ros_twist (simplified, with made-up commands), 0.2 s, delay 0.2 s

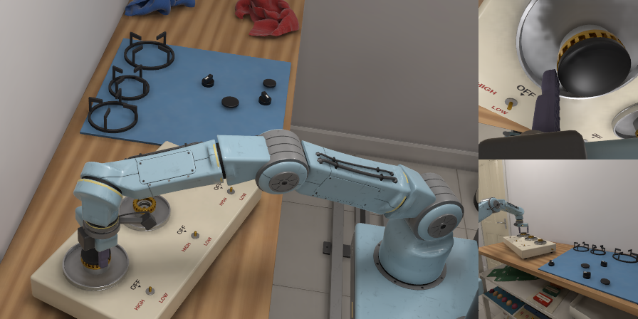R 708 244 120, 1 0 -100, 65 -76 1, 67. Base. Camera 425 1242 1252, 3 -77 -64, -99 -12 9

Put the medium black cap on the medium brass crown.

twist: {linear: {x: -0.010, y: 0.005, z: 0.040}, angular: {x: 0.00, y: 0.00, z: 0.00}}
gripper: {position: 0.067}
cmd_vel: {linear: {x: 0.000, y: 0.000}, angular: {z: 0.00}}
